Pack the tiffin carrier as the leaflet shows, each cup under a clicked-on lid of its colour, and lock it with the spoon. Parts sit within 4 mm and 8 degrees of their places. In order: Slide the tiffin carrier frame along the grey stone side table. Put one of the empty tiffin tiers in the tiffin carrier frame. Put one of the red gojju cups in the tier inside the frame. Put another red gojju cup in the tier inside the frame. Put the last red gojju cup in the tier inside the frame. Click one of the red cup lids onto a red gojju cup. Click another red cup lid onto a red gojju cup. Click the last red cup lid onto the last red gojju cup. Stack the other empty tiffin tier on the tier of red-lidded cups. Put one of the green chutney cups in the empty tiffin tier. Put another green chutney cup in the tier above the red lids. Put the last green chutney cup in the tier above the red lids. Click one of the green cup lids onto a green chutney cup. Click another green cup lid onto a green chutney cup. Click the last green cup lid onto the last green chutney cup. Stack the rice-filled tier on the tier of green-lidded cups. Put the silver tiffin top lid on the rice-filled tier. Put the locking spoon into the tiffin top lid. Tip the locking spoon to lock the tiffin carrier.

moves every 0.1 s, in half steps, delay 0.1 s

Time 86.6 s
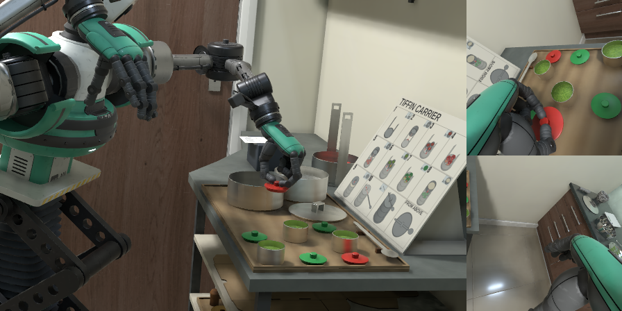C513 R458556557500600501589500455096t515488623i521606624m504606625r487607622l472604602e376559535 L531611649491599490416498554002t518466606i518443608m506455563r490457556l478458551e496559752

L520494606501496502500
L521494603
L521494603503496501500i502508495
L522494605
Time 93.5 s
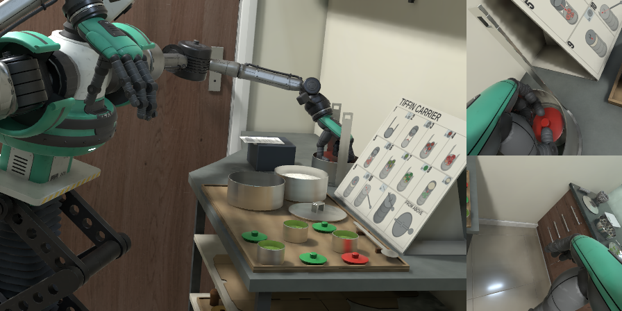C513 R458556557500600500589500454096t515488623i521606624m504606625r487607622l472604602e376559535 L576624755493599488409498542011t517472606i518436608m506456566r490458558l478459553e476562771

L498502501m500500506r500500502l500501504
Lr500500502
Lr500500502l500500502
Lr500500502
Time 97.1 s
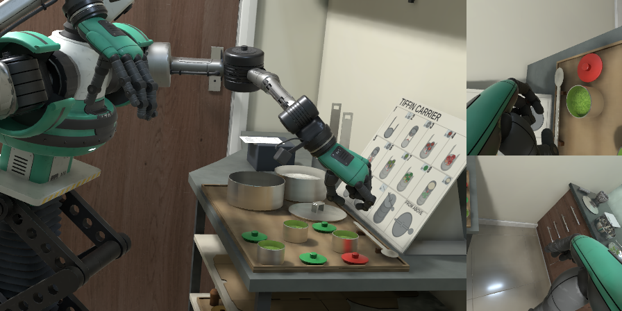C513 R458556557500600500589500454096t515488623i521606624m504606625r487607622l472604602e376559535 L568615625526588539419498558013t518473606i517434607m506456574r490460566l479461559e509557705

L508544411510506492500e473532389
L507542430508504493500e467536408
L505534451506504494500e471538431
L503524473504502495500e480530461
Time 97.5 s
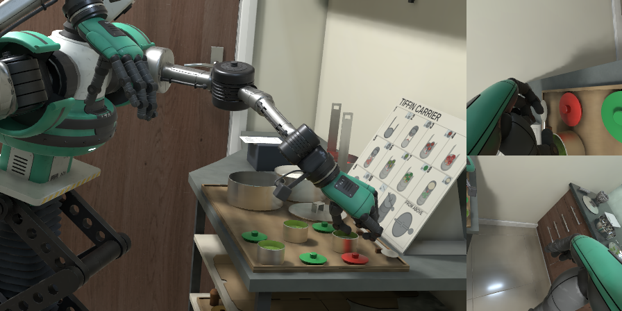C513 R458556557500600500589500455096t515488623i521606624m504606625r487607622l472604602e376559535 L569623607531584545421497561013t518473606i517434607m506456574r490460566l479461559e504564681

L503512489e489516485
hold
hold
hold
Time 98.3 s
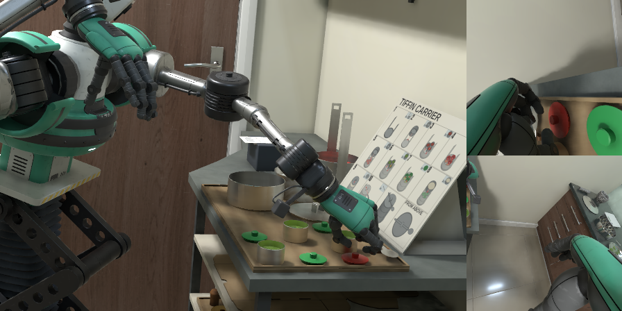C513 R458556557500600500589500454096t515488623i521606624m504606625r487607622l472604602e376559535 L569628605533583545421498561013t518473606i517434607m506456574r490460566l479461559e501569675

L500516500t500492500i501508500e496520500
L500512500t500498500i500501500e496514500
Lt500497499i500502499m500500499r500500499l500500499
Lt500504500i501504501m500500501r500500501l500500501
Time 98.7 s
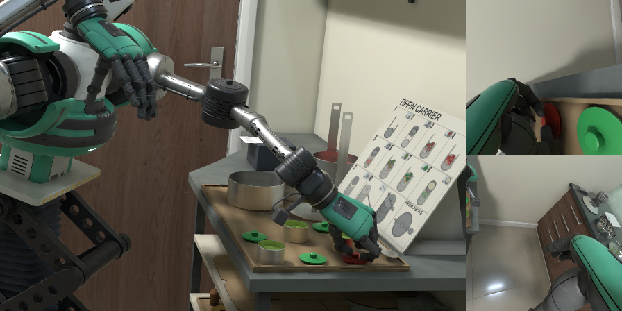C513 R458556557500600500589500455096t515488623i521606624m504606625r487607622l472604602e376559535 L569631605533583545421498561007t517469606i518438607m506456574r490460566l479461559e500573675

Li500504501
Lm500500501l500500501
Lt500499500i499500500
Lt500495499i500502499m500500498r500500498l500500498
Lt501493498i501504498m500500497r500500497
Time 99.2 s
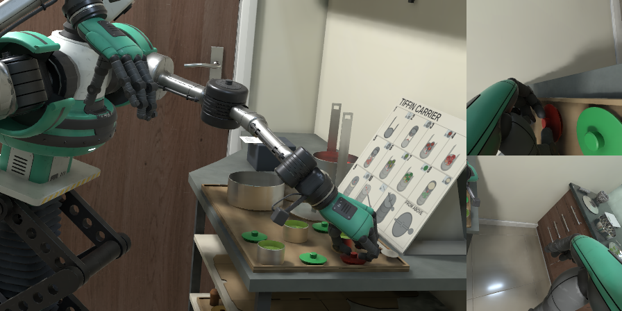C513 R458556557500600500589500455096t515488623i521606624m504606625r487607622l472604602e376559535 L569631605533583545421498561008t517472606i518441607m506456575r490460566l479461560e500573675

Lt501493497i501506497m500500497l501500497
L500500500t501493497i501505498m500500497r500500497
L499478503i501505499m500500497r500500497l501499497
L498450508500498500500m500500497r500500497
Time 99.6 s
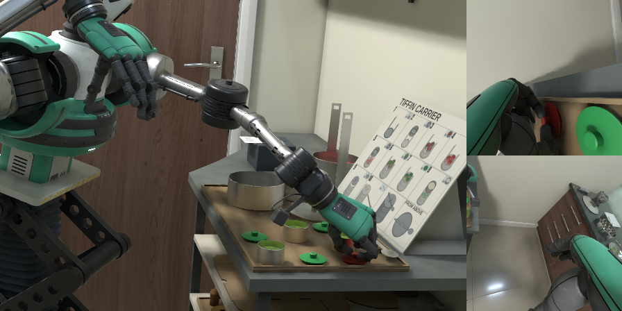C513 R458556557500600500589500454096t515488623i521606624m504606625r487607622l472604602e376559535 L569632605533583545421498561002t518467605i519443606m506456571r490460563l479461557e500573675

L491428525500492500500t500497499i501504499m500500497r500500497l500500498
L483420544500486500500t500498499i500504498m500500497r500500497l500500498
L479418560500482500500t500499500i500503499m500500497l500500498
L478422572501478502500t500498499i500504498r499499498e522458563
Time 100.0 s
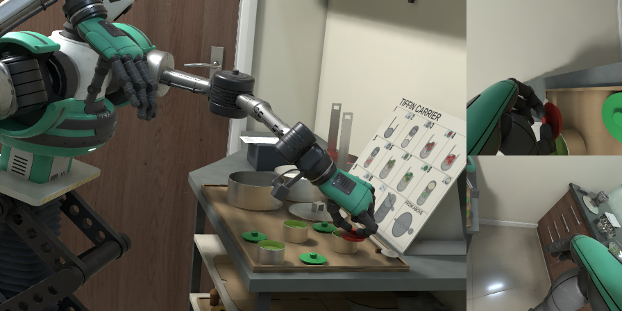C513 R458556557500600501589500455096t515488623i521606624m504606625r487607622l472604602e376559535 L567618610531583547418498557002t518466606i519442607m506456567r491460560l479460554e504568682

L480438587501476502500i501505498m500499498l500499498e520464569
L481456598501474502500t500496498i501505497m500499498e516476574
L486478606501474502500t500496497i501506497m500499498r500499499e513490580
L491494611501474502500t500495497r500499499l500499499e507498583
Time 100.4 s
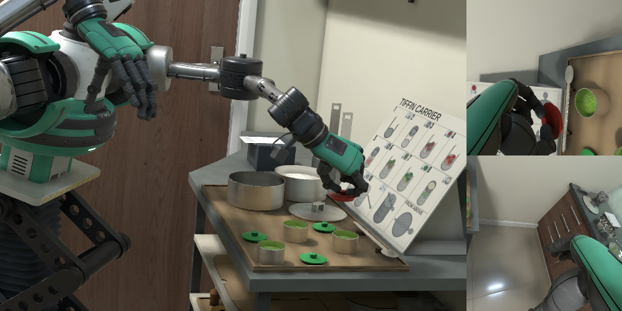C513 R458556557500600501589500455096t515488623i521606624m504606625r487607622l472604602e376559535 L562605628523583551410499543003t518467606i518442607m506455564r490459558l479459552e509561698

L493504614503474501500i501506497e502502581
L493504614503476501500t500494497i501508497r500499499e496502580
L492506612501476502500r500499499e492502580
L492506612501474502500
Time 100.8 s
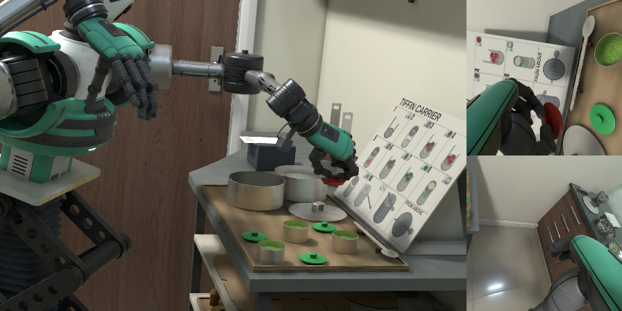C513 R459556557500600501589500455096t515488623i521606624m504606625r487607622l472604602e376559535 L560605652514583554404499526002t518466606i518443607m506455563r490458557l478458551e509561716

L493508614501474502500
L493508614501476502500
L493506614503476501500e473500575
L492504612503474501500e470496569
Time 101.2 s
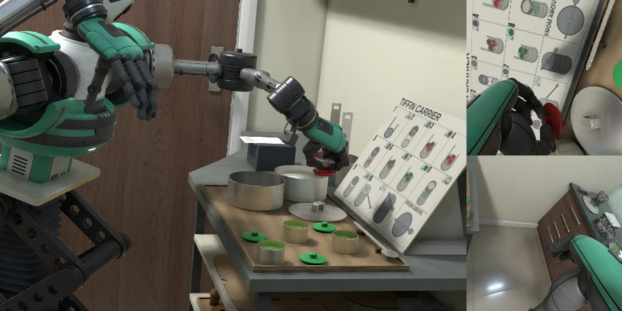C513 R458556557500600501589500455096t515488623i521606624m504606625r487607622l472604602e376559535 L558606676504583555400499509002t518466606i518443608m506455563r490458556l478458551e505562734

L492506612501474502500e466498570
L492506612501476502500t500495497i501506496r500499500
L493504611500476500500t500497499i501504498
L493504611500476500500t500498499m500500501r500500501l500500501
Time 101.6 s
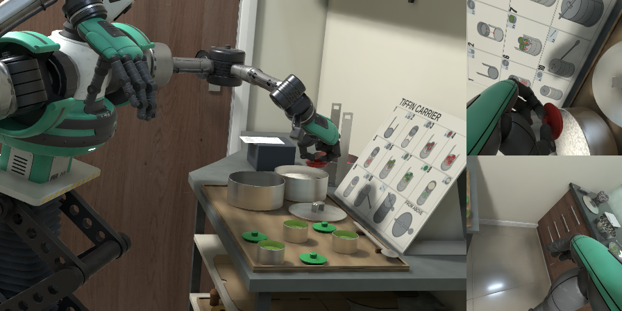C513 R458557557500600501589500454096t515488623i521606624m504606625r487607622l472604602e376559535 L556608700493583555400498490002t518466606i518443608m506455563r490457556l478458551e498562749

L492506612501476502500m500500502l501501501
L492506612503476501500r500501502l501501502
L493506611502476499500t500497498i501505497
L495506610500478500500t500496498r499500500l500499500
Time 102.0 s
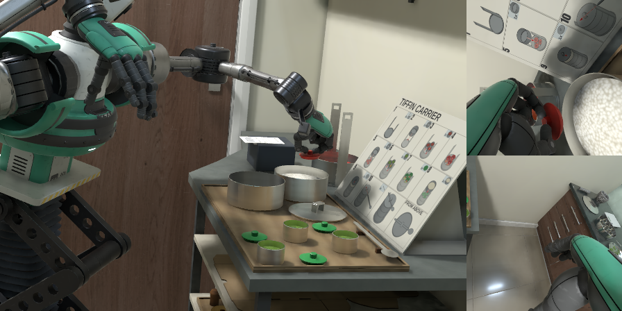C513 R458556557500600500589500455096t515488623i521606624m504606625r487607622l472604602e376559535 L555609725483583553404498473003t517467607i519443608m506455565r490458557l479459552e488563761

L499510613500478500500t500498499i501504498
L502512611500478500500t500497498
L507514604500480500500t500496498i500505497m500500499
L511514593502482499500t500495497i500506497r500499499l500500499e482494512
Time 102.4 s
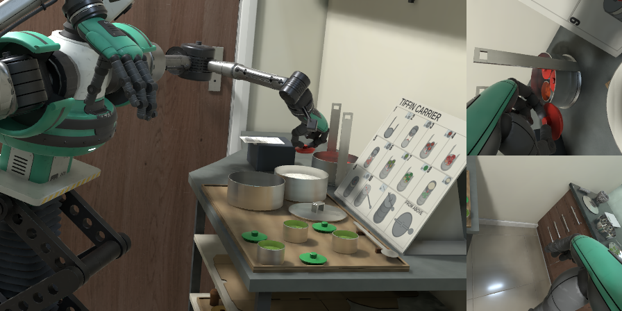C513 R458556557500600500589500455096t515488623i521606624m504606625r487607622l472604602e376559535 L554611749474583549410498457003t517467607i519443608m506455565r489458558l478458552e478563769

L510510572502486499500t501494497m500500498
L508506548502490499500i502507497r500499499
L505506525t501493497i502507496r500500499
Lt500496498i501505497
